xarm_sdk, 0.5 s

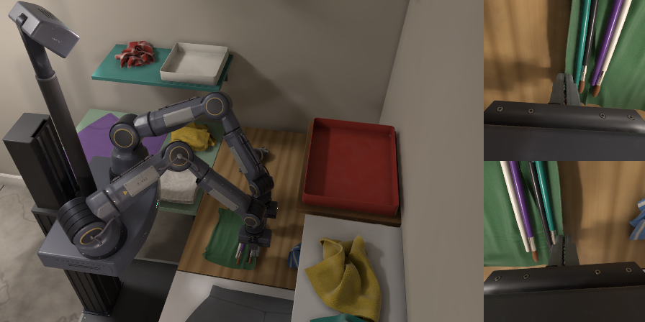R 551 -4 781, 3 0 -100, 100 -6 3, 2. L 558 124 781, 3 0 -100, -100 6 -3, 2. Base. Camera 681 -927 2154, -13 70 -70, 99 16 -2
right.set_servo_cartesian([550.6, -4.2, 780.8, 178.2, 0.0, 86.8])
right.set_gripper_position(14)
left.set_servo_cartesian([557.8, 123.9, 780.7, -178.1, 0.0, -93.3])
left.set_gripper_position(13)
base.move(0.0, 0.0, 0.0)

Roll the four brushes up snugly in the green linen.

right.set_servo_cartesian([536.8, -3.3, 797.2, 173.4, 0.2, 86.8])
right.set_gripper_position(30)
left.set_servo_cartesian([544.9, 124.9, 796.6, -172.9, 0.2, -93.3])
left.set_gripper_position(30)
